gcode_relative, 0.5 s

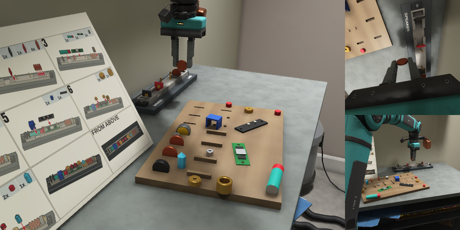R 788 -333 108, 0 0 -100, 94 34 0, 28. Camera 218 395 358, 58 -71 -40, -77 -64 1

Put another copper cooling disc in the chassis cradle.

G91 G1 X69.9 Y-72.3 Z-23.8 A0.0 B0.0 C-1.4 S23.4
